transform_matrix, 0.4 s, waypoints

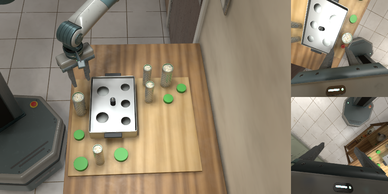R 441 -280 321, 0 0 -100, 0 100 0, 128. L 429 289 170, 1 1 -100, -16 -99 -1, 47. Base. Camera 1124 -74 1252, -37 39 -85, 68 73 4
right matrix: -1.000 0.000 -0.002 0.441 0.000 1.000 0.000 -0.280 0.002 0.000 -1.000 0.321; gripper: 0.128
left matrix: 0.988 -0.156 0.014 0.429 -0.156 -0.988 0.006 0.289 0.013 -0.008 -1.000 0.170; gripper: 0.047
base: 0.000 0.000 0.000

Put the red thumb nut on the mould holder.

right matrix: -1.000 0.000 -0.004 0.441 0.000 1.000 0.000 -0.280 0.004 0.000 -1.000 0.321
left matrix: 0.957 0.291 0.004 0.401 0.291 -0.957 0.004 0.273 0.005 -0.003 -1.000 0.125
